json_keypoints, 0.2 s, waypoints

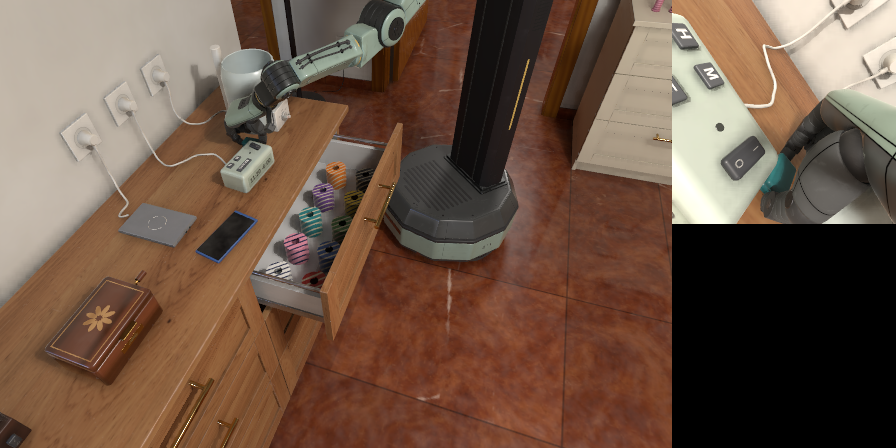R 832 108 228, -11 -24 -96, 80 -59 5, 24, tips 19 25 149, 20 85 150, 8 52 80, -14 49 72. Camera 998 1143 981, -24 -63 -74, -91 42 -6
{"arm": {"points": [845.6, 137.0, 343.2, 814.2, 121.4, 226.4, 849.8, 95.1, 228.7], "thumb": [19.4, 25.2, 148.7], "index": [19.8, 84.9, 150.0], "middle": [8.1, 52.4, 80.0], "ring": [-13.6, 49.2, 72.1]}}

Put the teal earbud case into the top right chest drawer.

{"arm": {"points": [845.0, 137.6, 353.3, 819.8, 117.4, 236.7, 843.9, 100.0, 238.3], "thumb": [21.3, 45.5, 144.6], "index": [22.7, 65.9, 145.9], "middle": [8.1, 52.9, 77.1], "ring": [-13.6, 50.0, 69.6]}}
